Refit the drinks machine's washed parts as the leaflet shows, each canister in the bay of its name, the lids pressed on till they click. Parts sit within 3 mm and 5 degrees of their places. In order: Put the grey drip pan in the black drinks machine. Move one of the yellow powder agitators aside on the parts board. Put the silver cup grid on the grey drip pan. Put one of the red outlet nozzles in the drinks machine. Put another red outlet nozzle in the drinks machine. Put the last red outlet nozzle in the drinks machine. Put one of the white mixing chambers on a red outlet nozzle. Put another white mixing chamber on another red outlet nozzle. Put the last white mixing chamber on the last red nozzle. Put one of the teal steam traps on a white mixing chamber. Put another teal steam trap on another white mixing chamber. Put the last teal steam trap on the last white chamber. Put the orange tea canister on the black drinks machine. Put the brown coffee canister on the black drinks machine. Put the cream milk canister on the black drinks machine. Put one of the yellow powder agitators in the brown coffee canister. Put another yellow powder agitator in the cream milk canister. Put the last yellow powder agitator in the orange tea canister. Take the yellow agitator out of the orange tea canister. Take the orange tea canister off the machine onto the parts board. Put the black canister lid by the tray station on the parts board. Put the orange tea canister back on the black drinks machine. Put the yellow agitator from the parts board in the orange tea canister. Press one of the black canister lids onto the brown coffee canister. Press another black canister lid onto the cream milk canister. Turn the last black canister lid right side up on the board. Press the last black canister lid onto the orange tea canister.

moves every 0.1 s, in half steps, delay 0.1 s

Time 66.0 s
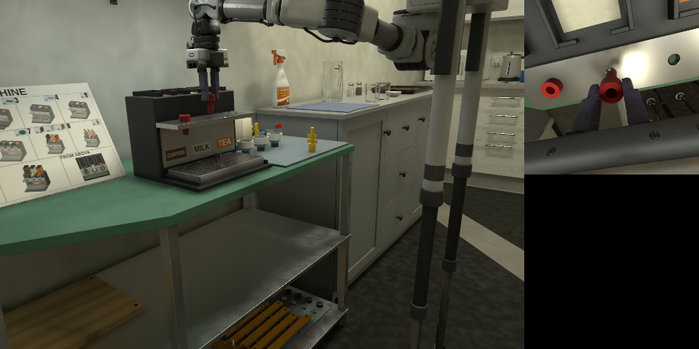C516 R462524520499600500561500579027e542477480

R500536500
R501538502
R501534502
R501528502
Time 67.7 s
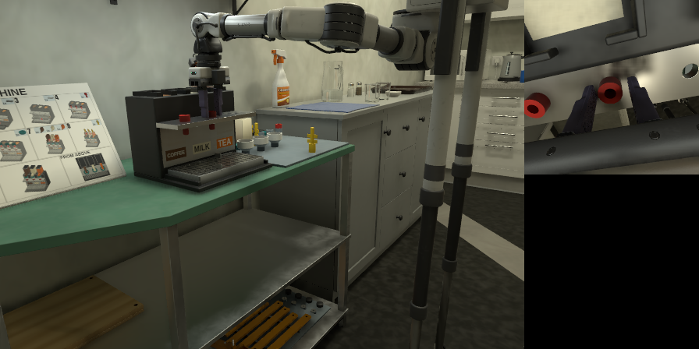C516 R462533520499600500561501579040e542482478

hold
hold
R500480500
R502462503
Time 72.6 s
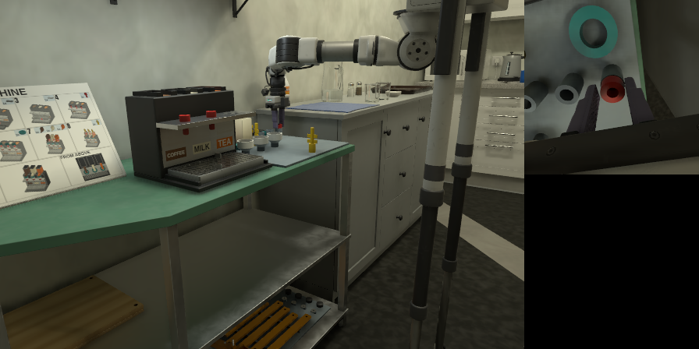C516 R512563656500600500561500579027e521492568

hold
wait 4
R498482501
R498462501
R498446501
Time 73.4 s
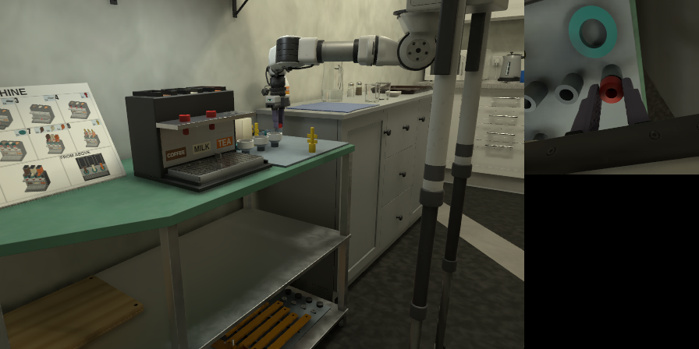C516 R512562656500600500561500579027e521492568

R497440495
R492440473e493476472
R486442446
R479448425
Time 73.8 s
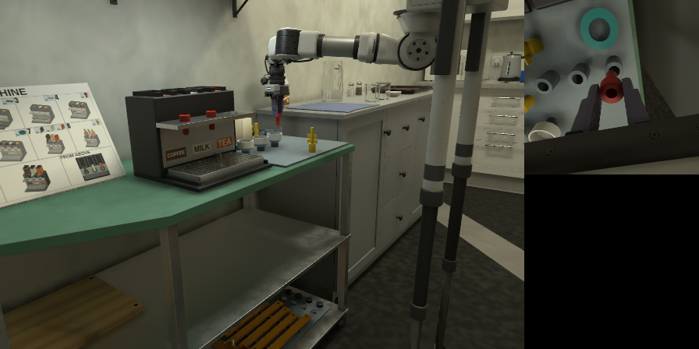C516 R510549653500600500561500579027e520485562

R474454413
R474462405
R473464403
R472464401
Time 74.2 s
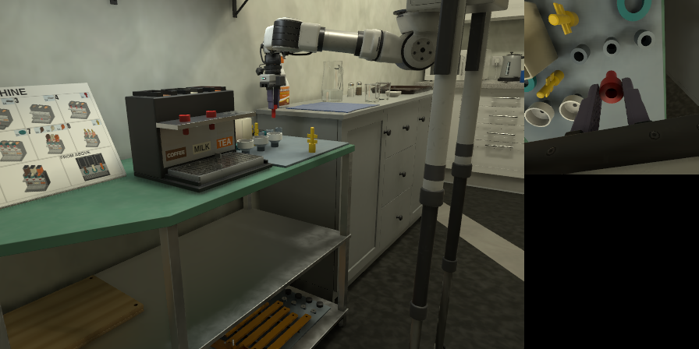C516 R505540634500600500561500579027e518479543

R474466400
R474468400
R474472400
R474472400
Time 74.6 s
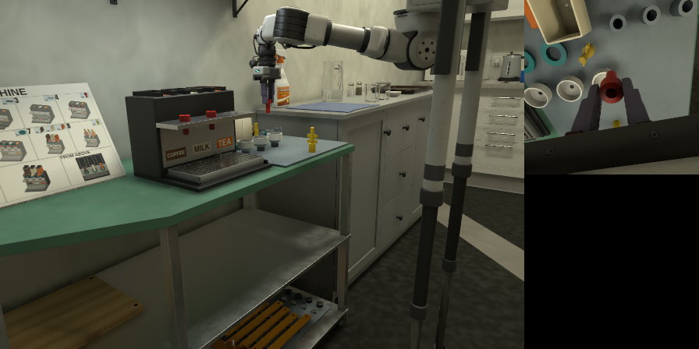C516 R500533613500600500561500579027e520475523

R475474397
R473474398500500500500
R474476400
R474474400
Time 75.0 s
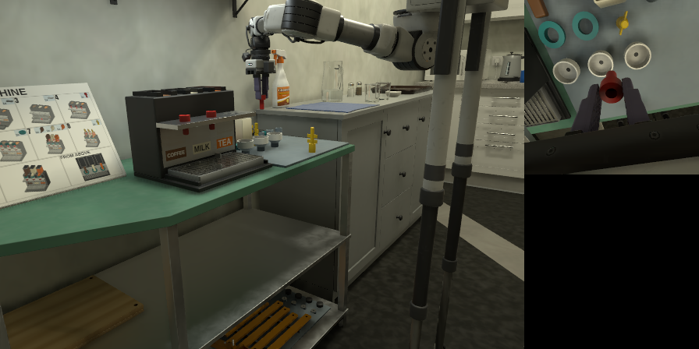C516 R494527591500600500561500579027e526473505

R471474399
R468474399
R468476401e536504441
R467482399
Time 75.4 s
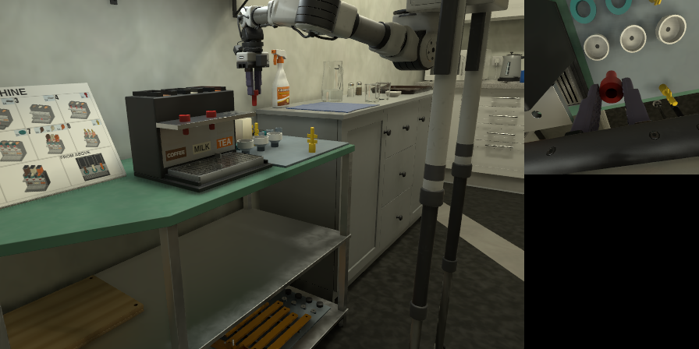C516 R489522570500600500561500579027e534472491

R462488400
R460492401
R460496403500500500500
R464498419
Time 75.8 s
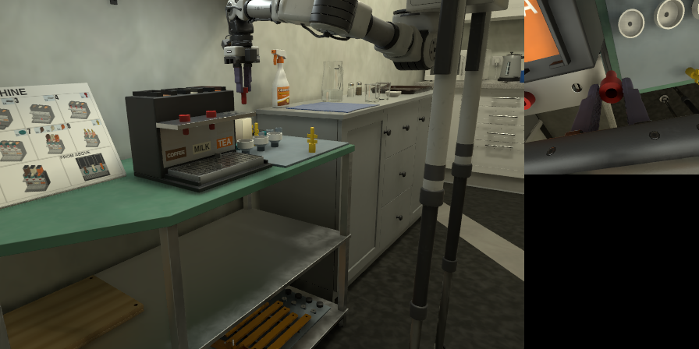C516 R481519549500600500561500579027e541474482

R473500439
R485500469
R494502490
hold
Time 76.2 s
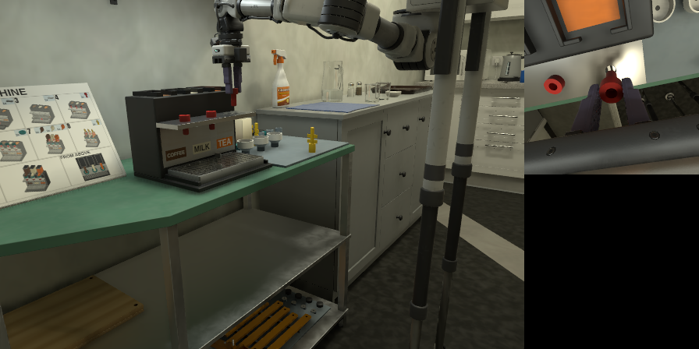C516 R476519538500600500561500579027e543474480

R500500500
R500502500
R501512502
R503526501501500502500
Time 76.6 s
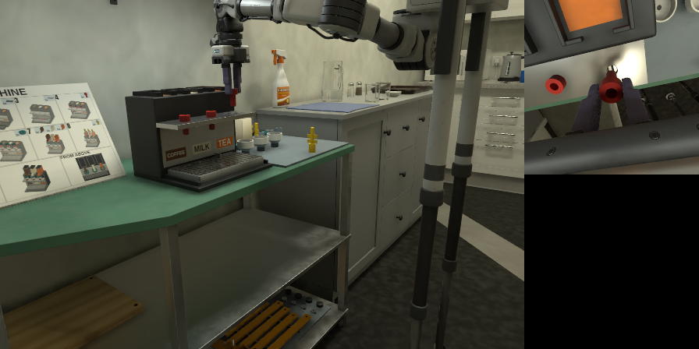C516 R476520538500600500561500579027e543475480

R503536501
R500538500
R500536500
R501536502
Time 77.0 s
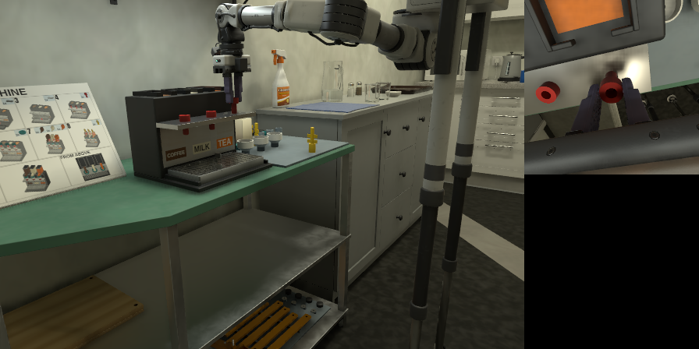C516 R477528538499600500561500579027e543479478

R501532502
R501526502
R500516500
hold
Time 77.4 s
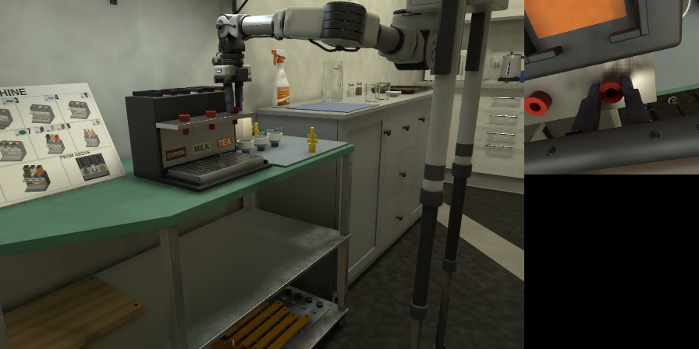C516 R477533538499600500561500579027e543481478

hold
R500502500500500500513
hold
hold
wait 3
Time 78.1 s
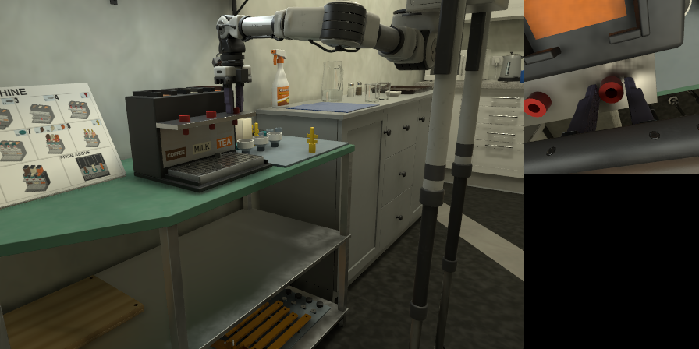C516 R477533538499600500561500579039e543481478

hold
hold
R500480500
R502462503
R515456526
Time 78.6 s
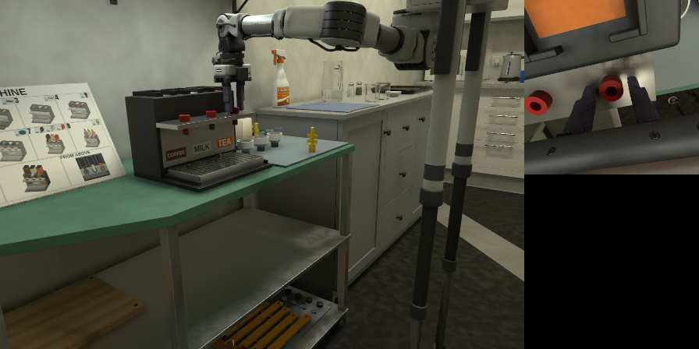C516 R477529539499600500561500579040e543479478

R532464553500500500530
R543480577
R549496587
R551508591
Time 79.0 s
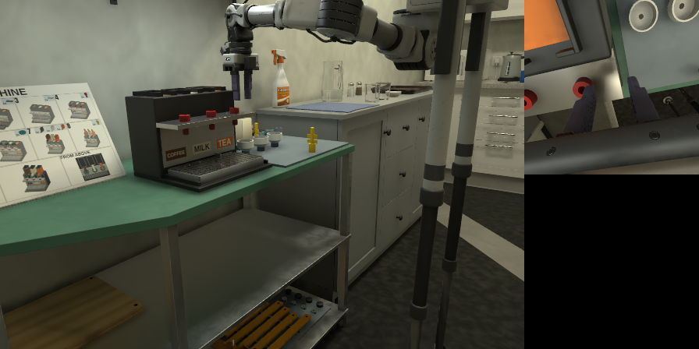C516 R485525553499600500561501579054e540475482

R551516591
R546530591
R543540588
R537548587499500498500e460524552
